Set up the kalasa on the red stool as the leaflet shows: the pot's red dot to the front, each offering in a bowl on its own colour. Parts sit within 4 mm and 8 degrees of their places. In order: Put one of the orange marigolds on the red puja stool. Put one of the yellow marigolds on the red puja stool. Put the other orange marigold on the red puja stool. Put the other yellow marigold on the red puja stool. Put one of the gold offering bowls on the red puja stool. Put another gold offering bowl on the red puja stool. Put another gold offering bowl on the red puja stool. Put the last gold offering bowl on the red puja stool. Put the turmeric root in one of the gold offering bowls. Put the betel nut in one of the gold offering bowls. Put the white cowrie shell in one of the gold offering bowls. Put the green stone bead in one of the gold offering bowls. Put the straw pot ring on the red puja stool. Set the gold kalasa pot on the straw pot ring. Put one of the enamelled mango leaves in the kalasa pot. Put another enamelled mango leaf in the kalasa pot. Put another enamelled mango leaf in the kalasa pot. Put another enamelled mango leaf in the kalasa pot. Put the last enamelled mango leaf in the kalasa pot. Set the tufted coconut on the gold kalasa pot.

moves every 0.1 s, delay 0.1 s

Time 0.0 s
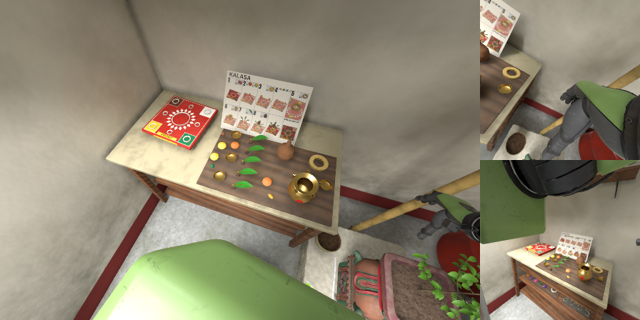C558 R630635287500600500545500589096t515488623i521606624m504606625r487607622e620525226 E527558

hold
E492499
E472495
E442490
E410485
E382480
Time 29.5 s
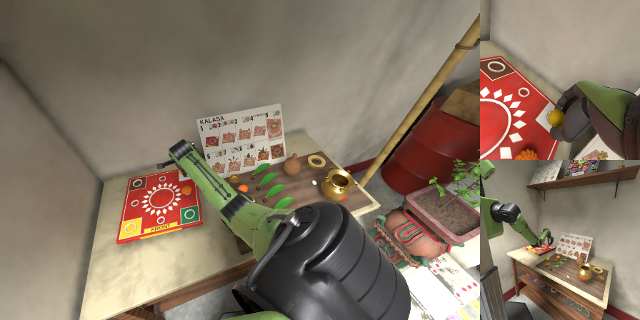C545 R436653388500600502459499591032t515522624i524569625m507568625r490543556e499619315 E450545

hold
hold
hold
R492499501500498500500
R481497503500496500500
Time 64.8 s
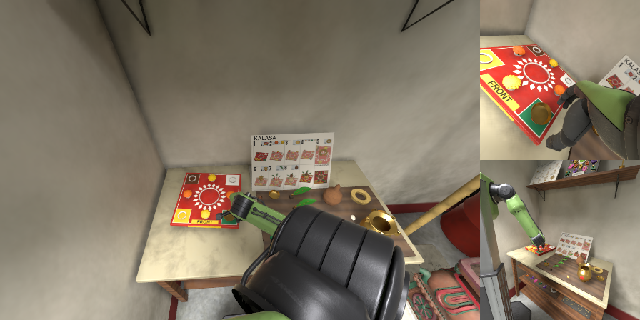C545 R498680352504600497488504599068t515506624i524589626m507588626r490540566e561625290 E450545

R548506483495533497500
R547507482497533497500
R547508481499532496500
R547508479501532496500
R546508478503532496500
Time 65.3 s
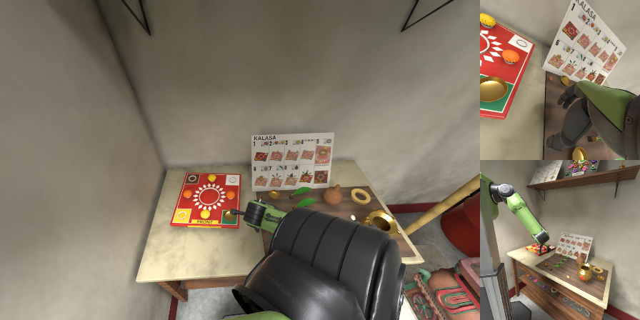C545 R523684342504599489547508588068t515506624i524589626m507588626r490540566e572619288 E450545

R545509477505532496500
R542510476506531496500
R535512474507529498500
R526513475507525501500
R516511480506518502500
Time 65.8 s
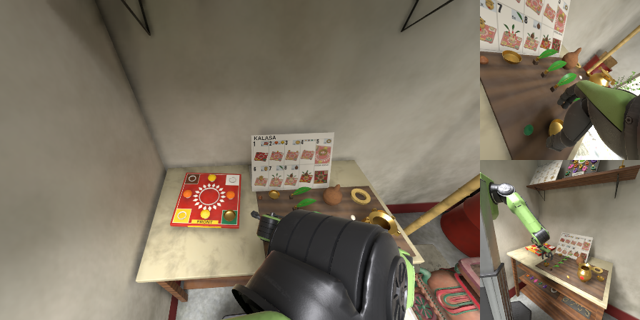C545 R545689328504600497588498547068t515506624i524589626m507588626r490540566e579615282 E450545

R507508487504511502500
R502505494501505501500
hold
R499500500500500500500
hold
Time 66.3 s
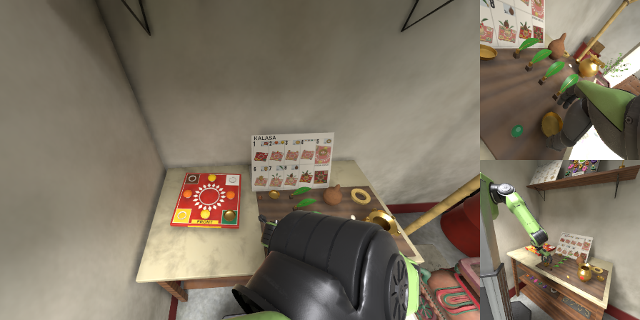C545 R548692324501600501594498534068t515506624i524589626m507588626r490540566e580615277 E450545

R500499500
hold
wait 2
R500504500500501500500
R500509499500503500500
R500513499499504500500
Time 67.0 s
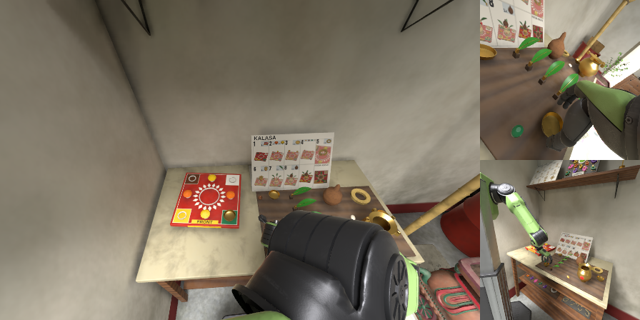C545 R548694324501600501595499533068t515506624i524589626m507588626r490540566e580615277 E450545

R500516499499504500500t500505500i500497500m500496500
R500514499500504501500t500506500i500496500m500495500
R500509500500503501500i500496500m500495500
R500504500t500505500i500496500m500495500
Rt500504500i500495500m500494500
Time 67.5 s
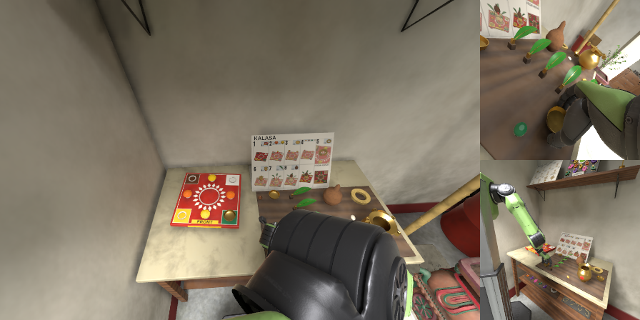C545 R548700324500600500596500526058t515511624i524585626m507583626r490540566e576619276 E450545

Rt500504500m500494500
Rt500504500i500495500m500494499
R500500500t500504500i500495500m500494499
Rt500499500i500495500m500499500
Ri500494500
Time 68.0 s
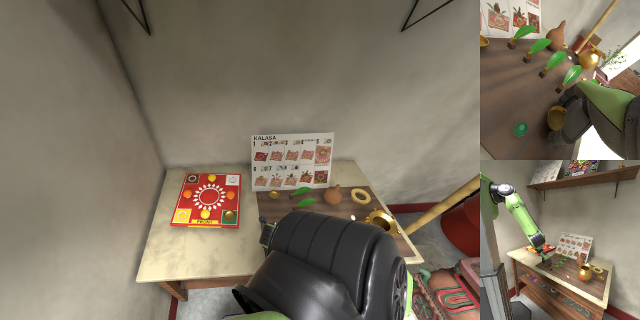C545 R549700324500600500596500526048t515514625i524577626m507577626r490540566e575619276 E450545

Ri500494500
Rt500505500i500499500m500497499
Rt500511499i499499499m500495498r500500498
R500498500t501515498i499497499m500494498r500500497
R499492499501500499500t501512499
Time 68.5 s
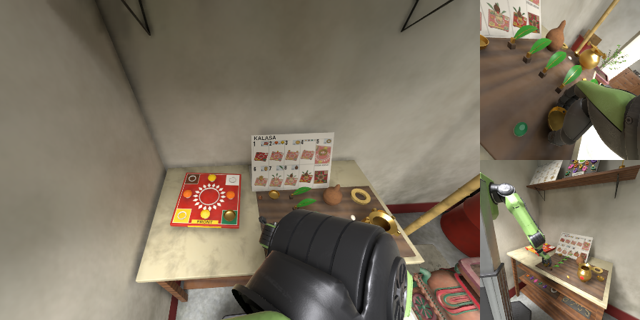C545 R548700324500600500596500526045t515515624i524575625m507576625r490540565e575619276 E450545

R498484501501498499500t501512498i500494499m500493498r500500497
R492474511502493499500t500511499m500492499r500500497
R483467523502488499500
R472467535500479500500r500500497
R463471542498471501500t500512498i499495499
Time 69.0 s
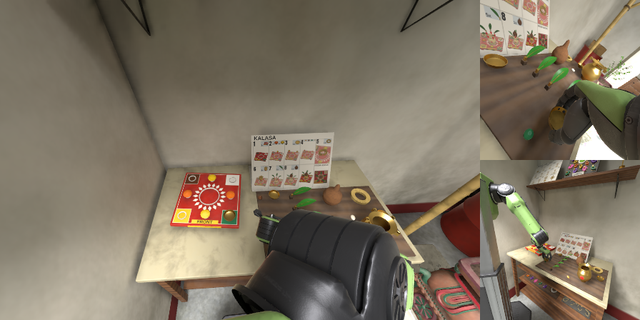C545 R543688331501600503592498540043t515516624i524573625m507575626r490540561e578616280 E450545

R458474541498467501500
R455477537498466501500r500501498
R453479531499466501500
R450481526500466501500
R448484520500467501500m499492498r500501498
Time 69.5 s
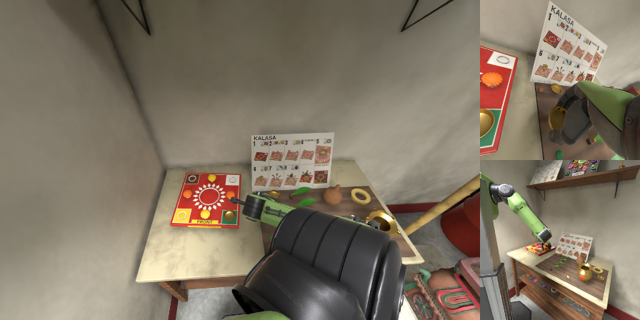C545 R519675351499600499551501586043t515516624i524573625m507575626r490541557e573616293 E450545

R446487515501468500500
R443489511501469500500
R441492507501470500500
R439496504501472501500
R437501501501474501500
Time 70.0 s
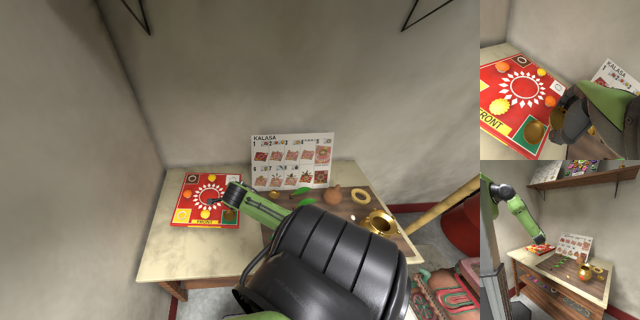C545 R488669358500600500494500600043t515516624i524573625m506575626r490542556e556625296 E450545

R434506500500475500500
R433511499500477500500
R434517498500479501500
R438523498500482501500
R443527497499484500500
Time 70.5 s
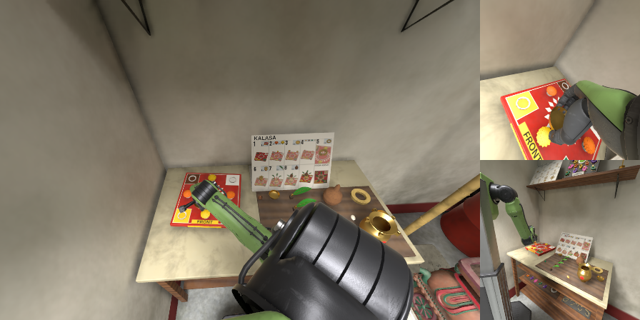C545 R453674358500600500452500588043t515516624i524573625m506575626r490542556e526634292 E450545

R450528496500486500500
R464522495500490500500
R478514495500494500500
R490507497
hold
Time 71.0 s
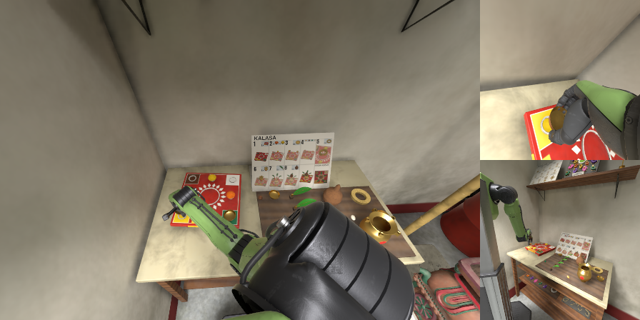C545 R432685357500600500436500576043t515516624i524573625m506575626r490542556e505632292 E450545

hold
R500500499500500500500
hold
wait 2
R501504500
R500508500500499500500
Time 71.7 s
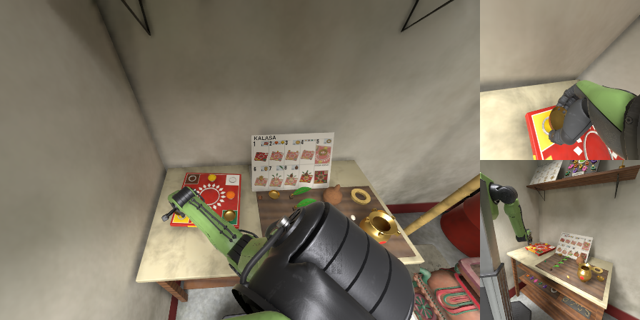C545 R432686357500600500435500576043t515516624i524573625m506575626r490542556e504632292 E450545

R500513499
R499516499501499500500
R500513499
R500508500
R500504500500500500500
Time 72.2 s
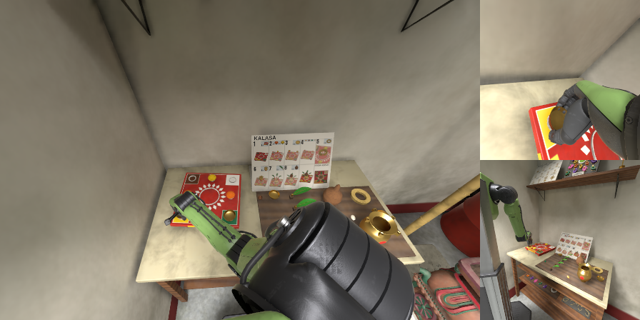C545 R432692357500600500434500575043t515516624i524573625m506575626r490542556e504632292 E450545

hold
hold
Rt499508499i500497500m501495498r500501500
Rt500503500i500499500m500498500r500501500
Rt500499500i500501500m500501500r500499500
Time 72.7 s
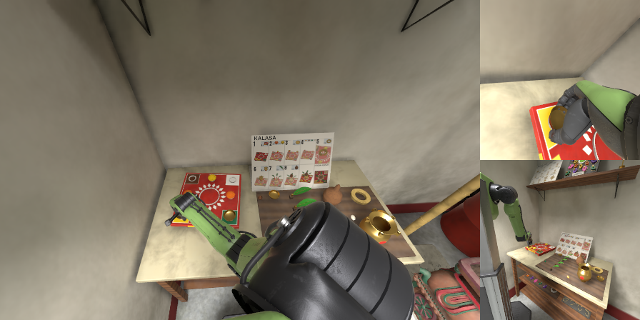C545 R432693357500600500434500575041t515517624i524573625m506574625r490543556e503632292 E450545

Rt500498500i500502500m499502500r500499500
Rt500497500i500503500m500503500
Rt500496500i500504500m500504500
Rt500493500i500509500m500508500r500499504
Rt500496500r500499506
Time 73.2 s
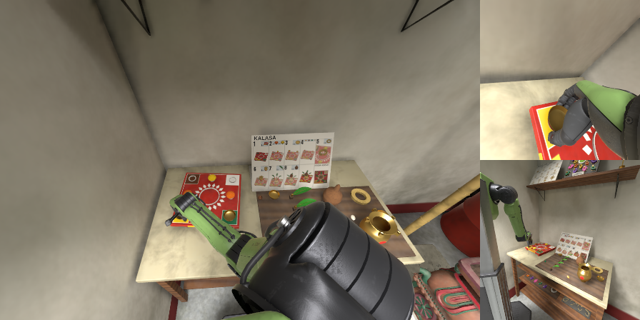C545 R432693357500600500434500575050t515513624i524577625m506579626r490542556e503632292 E450545

Rm500504500r500500507
Rr500499506
Rr500499504
Rr500499503
hold
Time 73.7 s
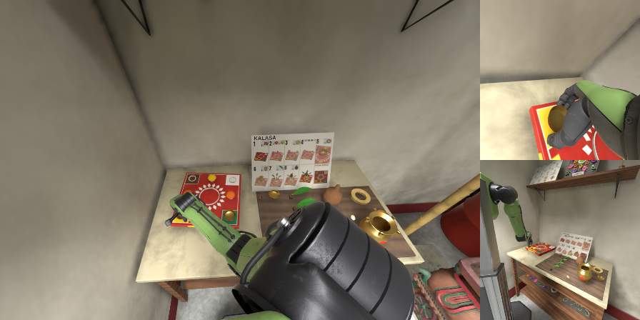C545 R432693357500600500434500575059t515510624i524584625m506584625r490540565e503632292 E450545

hold
R500493499
R501485500t500496500i500504500m501503500
R508477506501502499500t500495500i500505500m501505500
R518472512501505498500
R534476520499512497500m500502500
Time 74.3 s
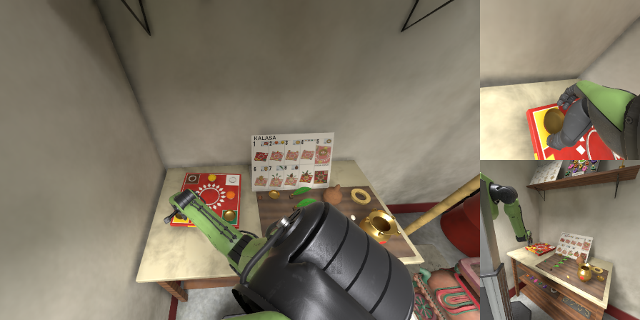C545 R433687358500600501435500576065t515507624i524587625m506587625r490540566e505633292 E450545

R548484525497519497500
R556491527496523497500
R558495526496525497500
R559498524497526496500
R560500523498526496500
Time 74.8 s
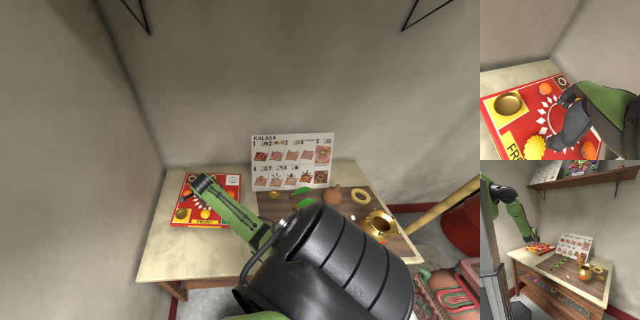C545 R459679370505600495466506594069t515505624i524589625m506589625r490540566e520631300 E450545

R561501522499526496500
R562502521500525495500
R561503519501523494500
R561505517502521494500
R562507516502520493500
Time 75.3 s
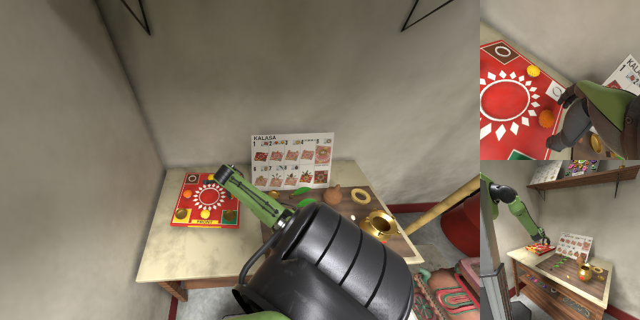C545 R492680381509599490514508599069t515505624i524589625m506589625r490540566e536625308 E450545

R562509514502519493500
R561511511502518493500
R561513508502517493500
R556515505503515495500
R550516501503512496500
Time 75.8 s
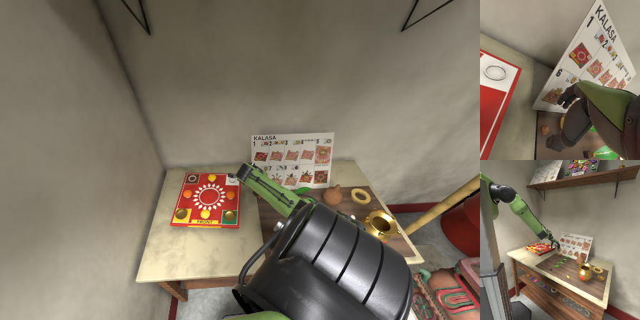C545 R525686388518598489549501587069t515505624i524589625m506589625r490540566e547620313 E450545

R537512499502508497500
R521507498501505498500
R510503499
hold
hold
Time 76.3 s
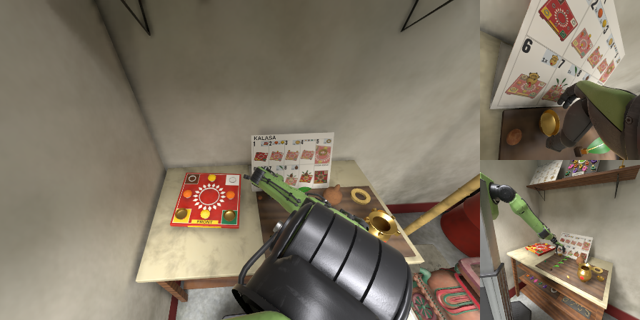C545 R542693388520597489561496579069t515505624i524589625m506589625r490540566e551618313 E450545

R500499499
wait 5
R499500500
hold
R499500500
hold
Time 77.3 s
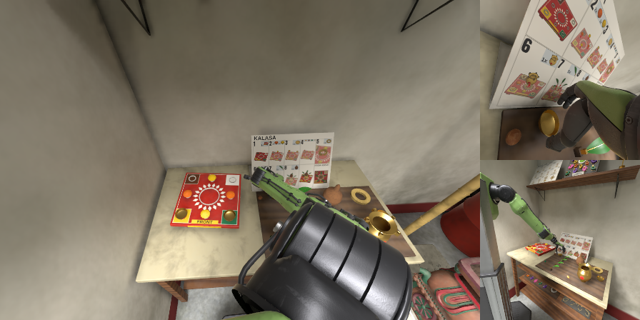C545 R542692388520597489560496580069t515505624i524589625m506589625r490540566e551618313 E450545

hold
R500503500500499501500
R500508500
R501513500499498502500
R500516501499497502500t500506500i500495500m500496500
R500514500499497502500i500494500m500495500
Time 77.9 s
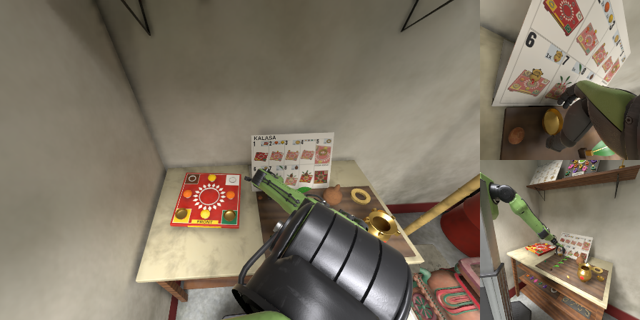C545 R543697389519598489558498581069t515505624i524589625m506589625r490540566e550619312 E450545

R499509500t500506500i500494500m500495500
R500504500t500505500i500494500m500495500
R500501499500500500500t500504500i500494500m500495500
Rt499504500i500495500m500495500
Rt499504500i500495500m500495500
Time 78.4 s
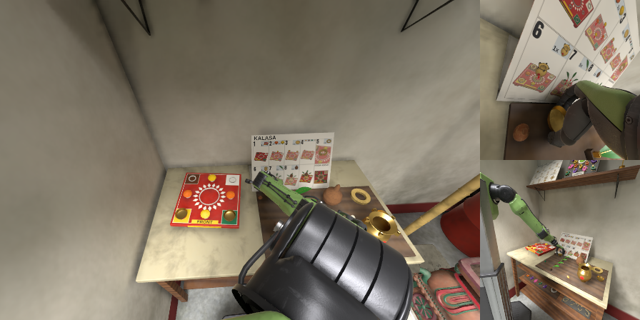C545 R542700388517598488557500582051t516513624i524578625m506580626r490540566e548620312 E450545

Rt500504500i500495500m500498500
Rt500499500i500499500m500500499
Rt500504500m500498499
Rt501509499i499498500m500495499r500500498
Rt501513499i499495500m500494499r500500497
hold
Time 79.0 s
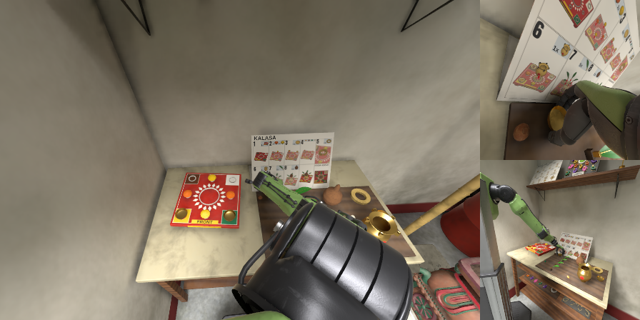C545 R542700388517598488557500582047t515515624i524576625m506578625r490540565e548620312 E450545

R500499500i499493499m500492499r500500497
R500493500501500499500t500511499r500500497
R498485501
R488475504502498498500r500500497
R477465508502496499500
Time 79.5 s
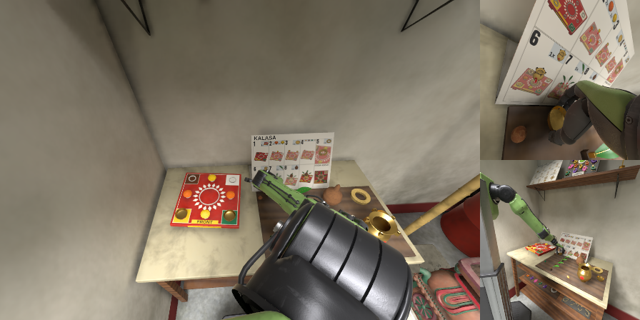C545 R541696389519598490557498582046t515515625i524575625m506577626r490540561e549619312 E450545

R464460512501493499500i500495499m500494498r500501497
R454459516499490500500
R449459518497486500500
R449459518497484500500r500501499
R451459518498482500500
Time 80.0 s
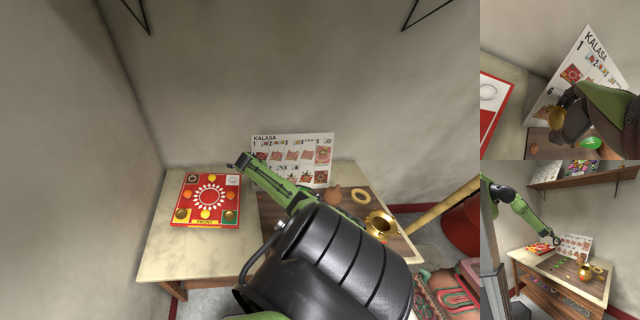C545 R519674397521598493539498592046t515515625i524575625m506577625r490541557e545617317 E450545

R451459519500481501500
R451458518501481501500m500494499r500501499
R452456517501482501500
R453454513501484501500
R455452509500486501500
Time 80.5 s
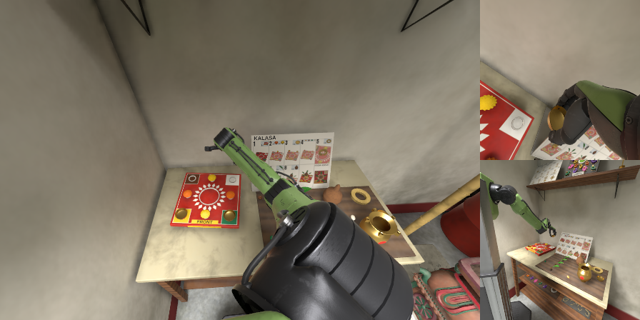C545 R493650407521598500506499600046t515516625i524575625m507578625r490543556e530613325 E450545

R458448504500487500500
R459447499500487500500
R462449496500487500500
R467454494500488500500
R476466495500492501500
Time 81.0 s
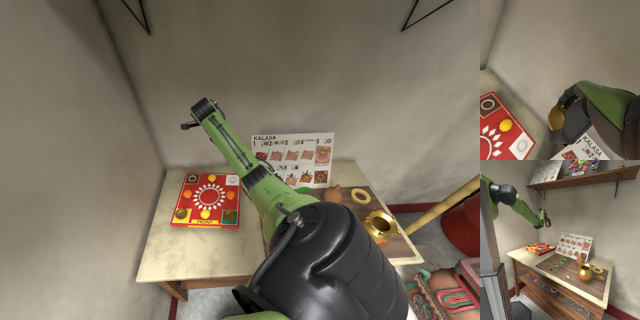C545 R471622408520598506480499598046t515516625i524575625m507578625r490543556e513606331 E450545

R486479497500495501500
R494490498
R498497499500499500500
hold
hold
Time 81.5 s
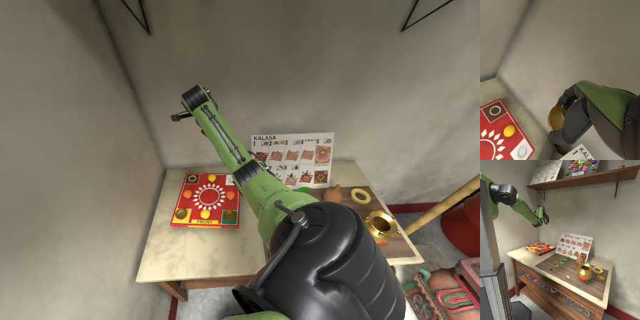C545 R465614407520598507474498596046t515516625i524575625m507578625r490543556e507602333 E450545

hold
R500502500
R500506500e500507500
R500511500e500513500
R500516500e500517500
R500519500e500519500
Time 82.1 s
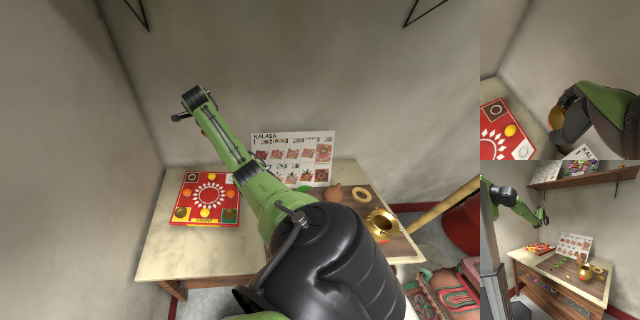C545 R465614407520598507474498596046t515516625i524575625m507578625r490543556e507601333 E450545

R500523500e501522499
R500525500e501523499
R500524499e501523499
R500521499e500522500
R500519500e500521500
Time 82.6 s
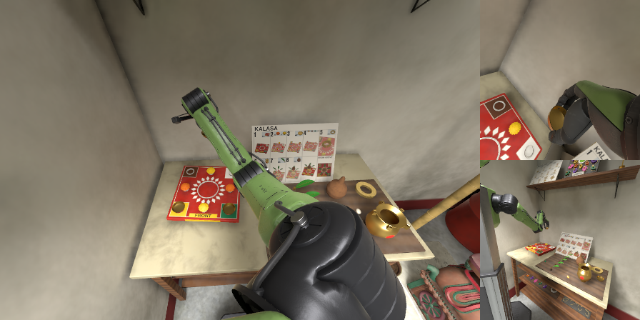C545 R465616407520598507474499597046t515516625i524575625m507578625r490543556e507602332 E450545

R500520500e500521500
R500520500e500520500
R500519500e500520500
R500520500e500521500
R500521500e500521500
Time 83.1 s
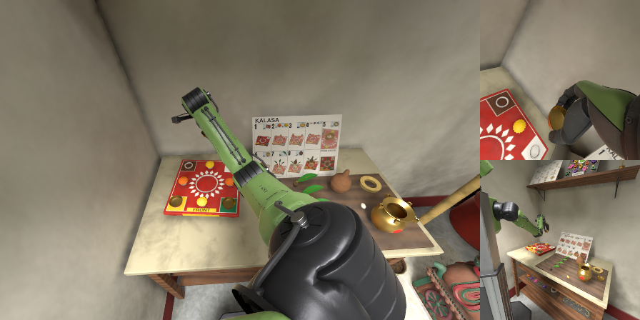C545 R465616407520598507474498597046t515516625i524575625m507578625r490543556e507602333 E450545

R500521499e500521500
R499519499e500520500
R499519500t501512498e500520500
R500520500e500520500
R500520500e500520500
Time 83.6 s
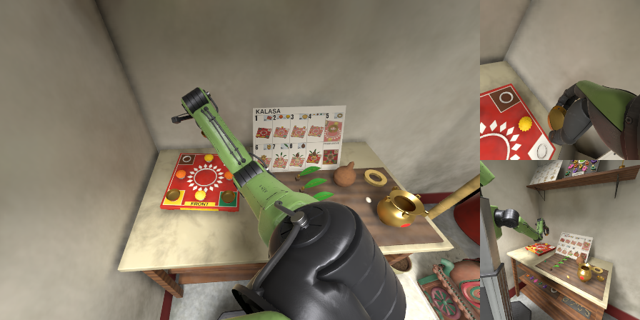C545 R465616407520598507474498596046t515516624i524575625m507578625r490543556e507602333 E450545

R500519500e500520500
R500519499e500520500
R500519499e500520500
R500520500e500520500
R500518500e500519500
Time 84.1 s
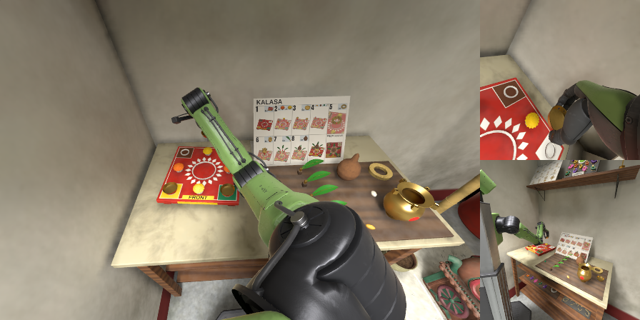C545 R465616407520598507474498597046t515516624i524576625m506578625r490543556e507602332 E450545

R500518500e500519500
R500516500e499518501
R500512500e499516502
R500506500e499510501
R500502499
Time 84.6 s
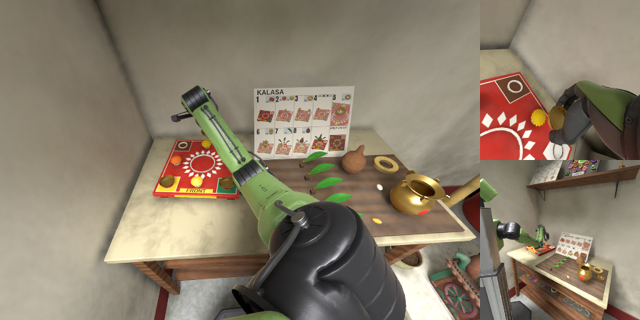C545 R465614407520598507474498596046t515516624i524576625m506578625r490543556e507602333 E450545

hold
hold
hold
hold
R491500502500497500500
R480500504500493500500
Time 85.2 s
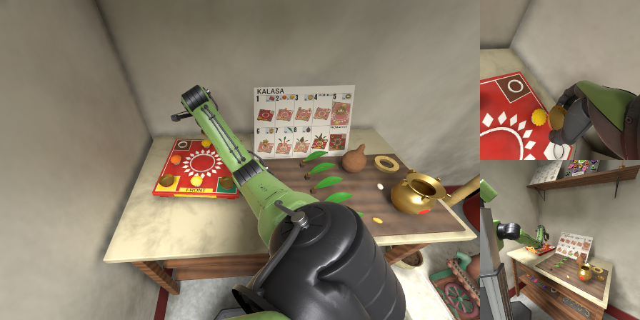C545 R465614407520598507474498597046t515516624i524576625m506578625r490543556e507602333 E450545

R464504508500487500500
R451509510499483500500
R446516508500482500500
R448521506500483500500
R462520503500488500500
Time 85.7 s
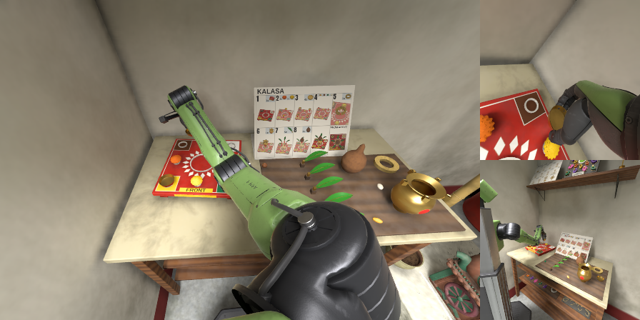C545 R445618411518598510451500587046t515516624i524576625m506578625r490543556e493596332 E450545

R478515500500493500500
R491509499
R497503499
R499500499501500501500
hold
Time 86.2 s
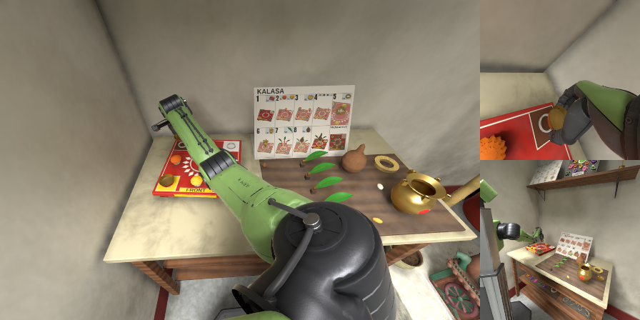C545 R434625412517598512441501581046t515516624i524576625m506578625r490543556e486592331 E450545

R500500500
hold
hold
R500503500
R501507500
R501513500499500499500
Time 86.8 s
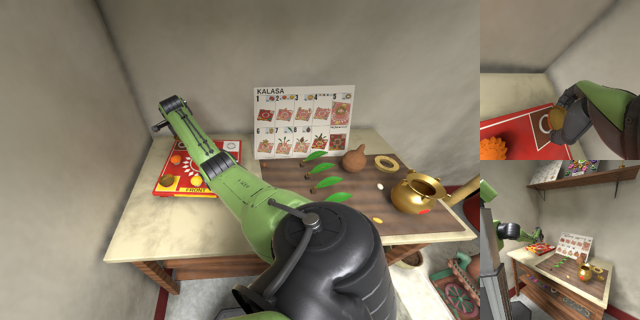C545 R434626412516598513441500581046t515516624i524576625m506578625r490543556e486593331 E450545

R500515500
R499512500
R500508500
R500504500
Ri499494499
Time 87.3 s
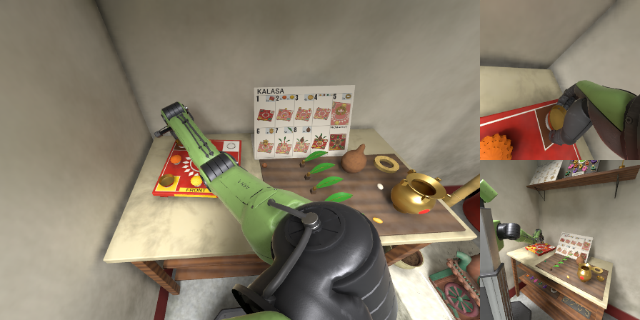C545 R434632412517598512441501580045t515517624i524575625m506577625r490543556e486594330 E450545

Rt501510499i499492499m500495500
Rt501508499i499492499m500495499
Rt501504500i499495500
Rt500501500i500499500m500501500
Rt500499500i500502500m500504500
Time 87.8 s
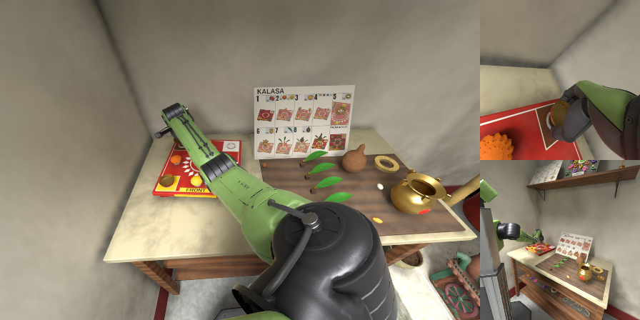C545 R434633412517598512441501580031t516524623i524571625m506570624r490543556e486594330 E450545

Rt500498500i500504500m500505501
Rt500496500i500505500m500505500
Rt500495500i500505500m500505500
Rt500489500i500509500m500509500r500498504
Rt500488500i500509500r500497506
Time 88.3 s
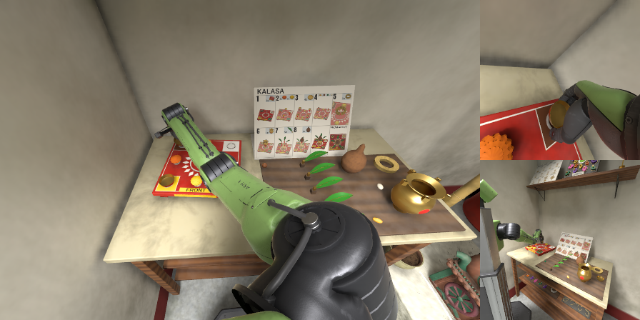C545 R434633412517598512441501580042t516519624i524577625m506576624r490543556e486594330 E450545

Rt500492500i500505500r500498508
hold
Rt500500501m500501501r500500504
hold
hold
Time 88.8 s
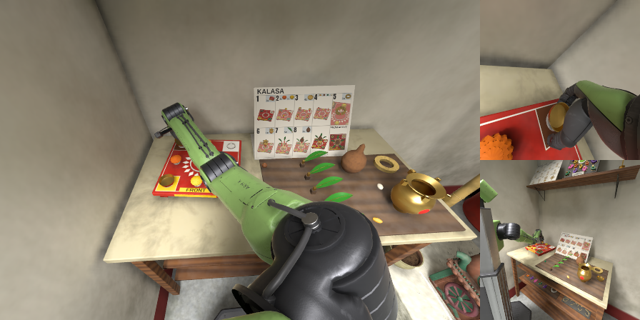C545 R434633412517598512441501580060t515509624i524584625m507584625r490540565e486594330 E450545

hold
hold
R500493500
R502483500t500496500i500504501m500505500
R509470502499501498500
R519461505497503497500i500503500
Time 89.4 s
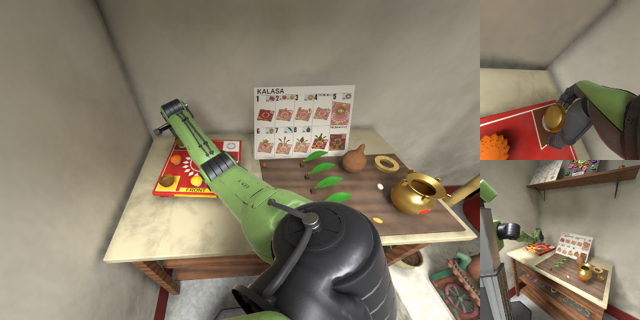C545 R435628412518598511441501581064t515508625i524587626m507586626r490540566e486593331 E450545

R532456508494507495500
R542454509492510495500
R548454509490512495500
R551456507489513496500
R553458505488514498500
